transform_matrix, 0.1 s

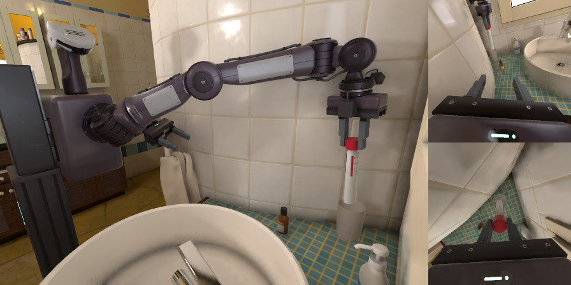R 430 -770 295, 12 -5 -99, -26 -96 2, 30. L 264 -286 260, 24 -91 -34, -94 -14 -32, 60. Camera -176 -854 451, 71 65 -27, 67 -74 -4
right matrix: 0.957 -0.264 0.123 0.430 -0.259 -0.964 -0.053 -0.770 0.132 0.019 -0.991 0.295; gripper: 0.030
left matrix: -0.243 -0.939 0.244 0.264 -0.393 -0.135 -0.909 -0.286 0.887 -0.317 -0.336 0.260; gripper: 0.060

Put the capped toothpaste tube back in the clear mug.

right matrix: 0.957 -0.264 0.124 0.430 -0.259 -0.964 -0.052 -0.770 0.133 0.018 -0.991 0.282; gripper: 0.023
left matrix: -0.243 -0.939 0.243 0.264 -0.394 -0.134 -0.910 -0.286 0.887 -0.317 -0.337 0.260
